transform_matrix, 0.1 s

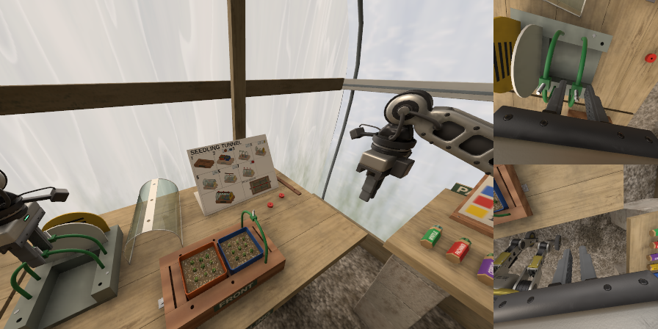R 399 -369 290, 0 0 -100, 35 -94 0, 14. L 445 428 181, 0 0 -100, -94 -35 0, 32. Base. Head -10 29. Camera 130 -15 557, 86 -15 -49, -17 -99 0
right matrix: 0.938 0.347 0.002 0.399 0.347 -0.938 0.001 -0.369 0.003 -0.001 -1.000 0.290; gripper: 0.014
left matrix: 0.346 -0.938 -0.003 0.445 -0.938 -0.346 0.001 0.428 -0.002 0.003 -1.000 0.181; gripper: 0.032
base: 0.000 0.000 0.000
head: -0.167 0.509

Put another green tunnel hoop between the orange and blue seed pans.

right matrix: 0.938 0.347 0.002 0.399 0.347 -0.938 0.001 -0.370 0.003 -0.001 -1.000 0.290
left matrix: 0.346 -0.938 -0.003 0.445 -0.938 -0.346 0.004 0.428 -0.005 0.001 -1.000 0.175
